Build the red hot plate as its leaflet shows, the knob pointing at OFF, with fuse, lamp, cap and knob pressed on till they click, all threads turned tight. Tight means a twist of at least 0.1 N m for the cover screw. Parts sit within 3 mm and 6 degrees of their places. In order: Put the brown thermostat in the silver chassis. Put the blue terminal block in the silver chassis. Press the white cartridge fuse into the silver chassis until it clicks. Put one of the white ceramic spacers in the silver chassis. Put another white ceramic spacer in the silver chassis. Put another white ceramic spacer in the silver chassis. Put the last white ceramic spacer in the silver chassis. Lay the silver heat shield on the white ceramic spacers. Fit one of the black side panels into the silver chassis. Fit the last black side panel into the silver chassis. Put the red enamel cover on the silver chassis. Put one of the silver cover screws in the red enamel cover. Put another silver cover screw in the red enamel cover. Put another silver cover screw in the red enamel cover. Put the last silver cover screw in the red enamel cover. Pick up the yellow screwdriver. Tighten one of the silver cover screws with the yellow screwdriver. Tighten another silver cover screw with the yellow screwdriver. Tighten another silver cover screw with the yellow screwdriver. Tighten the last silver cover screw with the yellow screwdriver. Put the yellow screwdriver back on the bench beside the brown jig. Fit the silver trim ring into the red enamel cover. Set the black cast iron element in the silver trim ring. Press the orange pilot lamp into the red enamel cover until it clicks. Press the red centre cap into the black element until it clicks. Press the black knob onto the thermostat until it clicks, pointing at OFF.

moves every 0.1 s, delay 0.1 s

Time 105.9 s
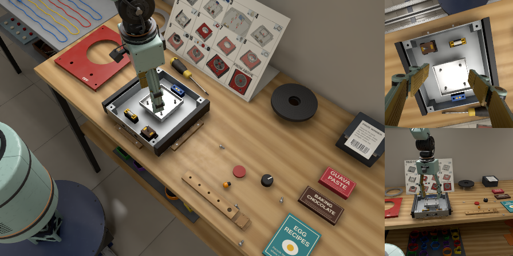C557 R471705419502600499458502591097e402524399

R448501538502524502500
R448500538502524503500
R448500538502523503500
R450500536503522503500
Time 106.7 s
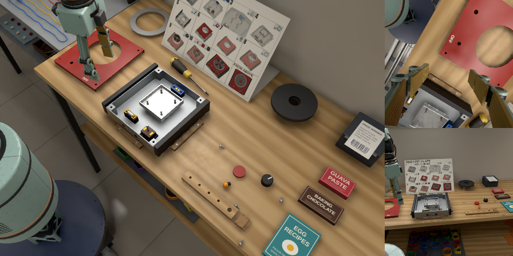C557 R427705452503600498528501596098e378519413

R454506533502521504500
R461515528502517504500
R474528519503511504500
R486533510503506503500
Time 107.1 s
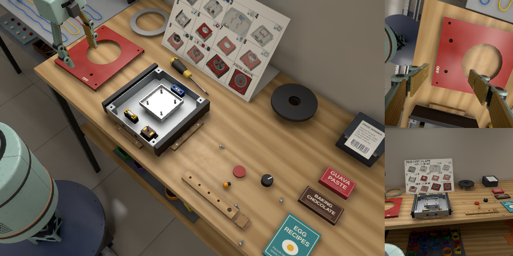C557 R406708468503600498559500581098e372520422

R495528503
R498518500
hold
hold
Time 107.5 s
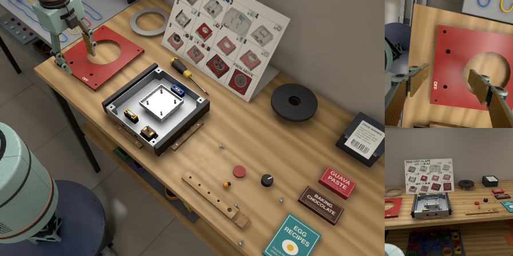C557 R402719471502600499563500578098e377526434

R500500500
R500501500500500501500
hold
hold
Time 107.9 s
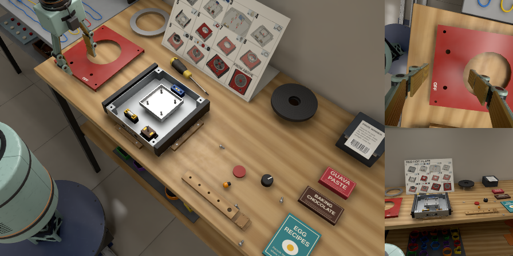C557 R402720471500600500563500578098e378526434

R501508500
R501515499
R501516499
R500511499
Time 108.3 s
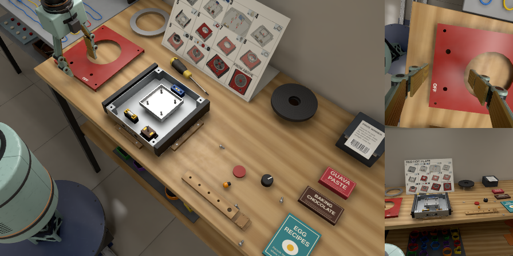C557 R403723470500600500563500578098e381528437

R500506501
R500502501
hold
hold
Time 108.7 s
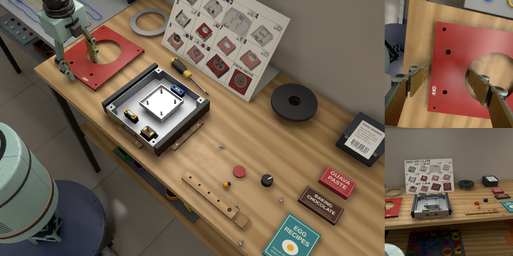C557 R403727470500600500563500578098e383530440

R500500500500500500476
hold
hold
hold
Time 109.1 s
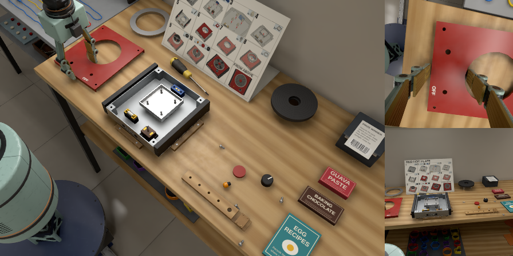C557 R403727470500600500563500578084e383530440

hold
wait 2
R500500500500500500490
hold
hold
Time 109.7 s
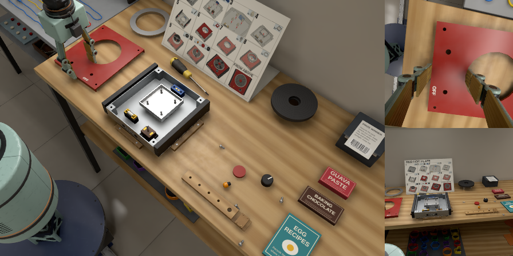C557 R403727470500600500563500578082e383530440

hold
hold
R500486500
R501471499
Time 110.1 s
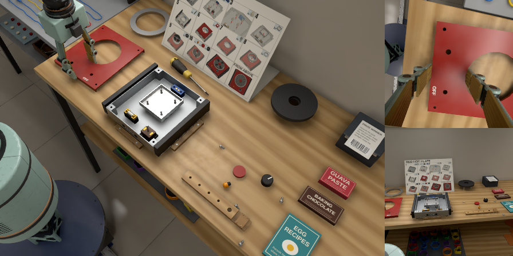C557 R403726470500600499563501578082e383530440

R507456491
R516452483501501499500
R526461472
R534477464500501499500
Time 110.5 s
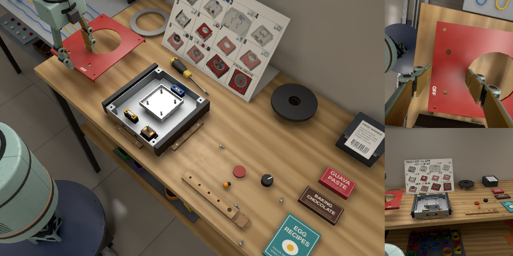C557 R407708465499600501563500577081e374521422

R538489460499502499500
R538493458498502498500
R538495458
R537496458497501497500
